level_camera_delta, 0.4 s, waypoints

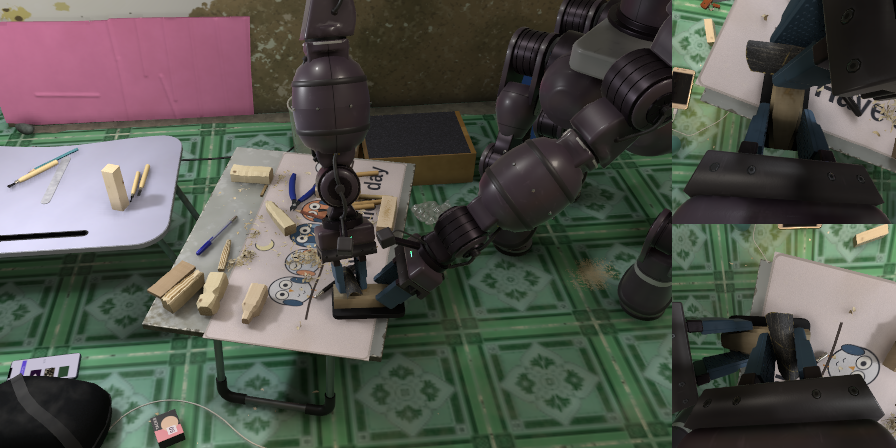R 11 845 852, 12 90 -43, -97 1 -23, 26. L 74 868 855, -68 73 -3, -3 1 100, 36. Camera 1169, -1 64 77, 100 2 0

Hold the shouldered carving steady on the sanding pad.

R500504500499499500499 L500500500501501499464
